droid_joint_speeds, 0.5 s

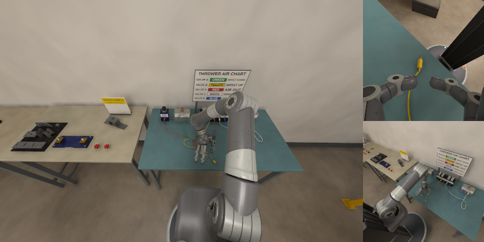R joints 9 63 27 96 164 -91 109, 457 -8 65, -52 -43 -73, -74 65 15, 21, tips 0 -23 158, 30 123 158, 0 21 161, -30 125 157. Torso joints 870. Base. Head 6 49. Camera 18 164 917, 66 7 -75, 10 -99 0

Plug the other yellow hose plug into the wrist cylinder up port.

[0.17, 0.13, 0.05, 0.06, -0.19, 0.11, 0.08, 0.86, 0.000, 0.000, 0.000, 0.000, 0.000, 0.000, 0.000, 0.000, 0.000, 0.000, 0.000, 0.000, 0.002, 0.000, 0.000, 0.000, 0.00, 0.00]
